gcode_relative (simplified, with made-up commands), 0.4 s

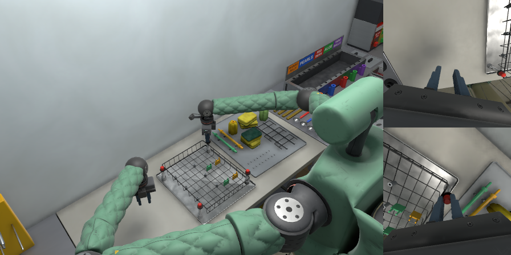R 848 -97 906, 0 0 -100, 71 -70 0, 17. L 651 414 998, 1 0 -100, -41 -91 -1, 30. Base. Camera -216 740 2171, 62 -43 -66, -61 -79 -6

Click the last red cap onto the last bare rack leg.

T1 G91 G1 X-1.0 Y-0.8 Z-13.2 A0.0 B0.0 C0.0 S0.0
T2 G91 G1 X-0.9 Y0.1 Z0.6
